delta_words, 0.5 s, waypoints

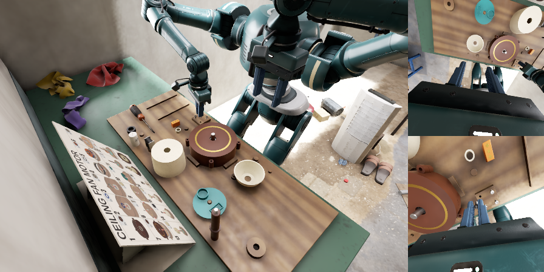R -23 574 706, 0 100 0, -42 0 91, 10. L 143 309 439, -1 100 1, -64 -2 77, 46. Base. Camera 1485, -1 71 71, 100 1 0

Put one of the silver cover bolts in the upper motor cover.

R right 15 up 51 near 84 ccw 21 close 3 L right 0 B500500500
